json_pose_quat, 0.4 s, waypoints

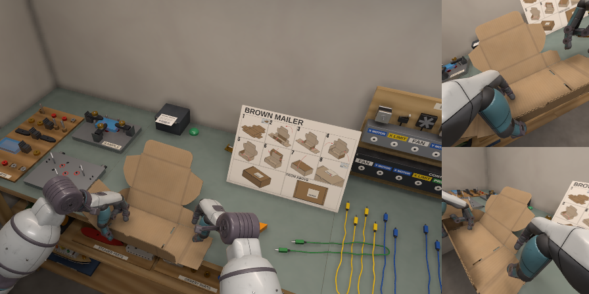R 767 -160 71, -12 39 -91, 88 46 9, 24, tips 21 27 153, 22 89 155, 9 54 93. L 699 94 27, -11 -21 -97, -99 2 11, 42, tips 23 -15 153, 21 -100 154, 9 -54 93. Base. Camera 195 -451 1009, 69 26 -68, 38 -92 3
{"right": {"position": [0.767, -0.160, 0.071], "rotation": [0.152, -0.498, -0.842, -0.141], "gripper": 0.024, "thumb": [0.021, 0.027, 0.153], "index": [0.022, 0.089, 0.155], "middle": [0.009, 0.054, 0.093]}, "left": {"position": [0.699, 0.094, 0.027], "rotation": [0.114, 0.701, -0.703, 0.037], "gripper": 0.042, "thumb": [0.023, -0.015, 0.153], "index": [0.021, -0.100, 0.154], "middle": [0.009, -0.054, 0.093]}, "base": [0.000, 0.000, 0.000]}

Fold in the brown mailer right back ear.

{"right": {"position": [0.819, -0.157, 0.051], "rotation": [0.166, -0.551, -0.803, -0.153]}, "left": {"position": [0.701, 0.095, 0.017], "rotation": [0.129, 0.703, -0.699, 0.022], "gripper": 0.046, "thumb": [0.026, -0.016, 0.153], "index": [0.019, -0.112, 0.154], "middle": [0.009, -0.054, 0.092]}}
